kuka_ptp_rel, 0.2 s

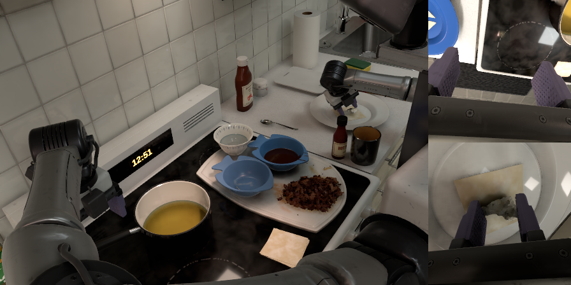R joints 58 54 -57 84 -135 107 42, 557 -503 948, -4 -48 -87, -39 -80 46, 40. L joints -16 119 20 105 -63 85 35, 431 455 1187, 0 0 -100, 21 -98 0, 94. Torso joints 422. Base. Camera -90 550 1677, 66 -48 -58, -64 -77 -10

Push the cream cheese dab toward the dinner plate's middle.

R: PTP_REL {A1 0.09, A2 0.02, A3 0.02, A4 0.04, A5 0.03, A6 0.10, A7 -0.03}
